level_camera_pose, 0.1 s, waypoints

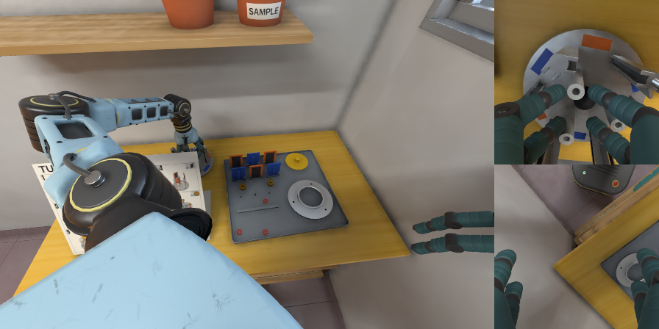R 331 308 74, 0 100 0, -85 0 53, 112, tips 19 -66 131, 19 66 131, -19 66 131, -19 -66 131. L -222 578 540, 1 100 -1, -98 1 -21, 20, tips 19 18 131, 19 -18 131, -19 -18 131, -19 18 131. Base. Head 49 50. Camera 1469, 0 77 64, 100 0 0
R583577268500600500415500553112t500500500i500500500m500500500r500500500 L445644385501600499402501479020t500500500i500500500m500500500r500500500 B500500500 E500500

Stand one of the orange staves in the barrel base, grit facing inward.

L445640385501600499402501479021i500499500 E499500
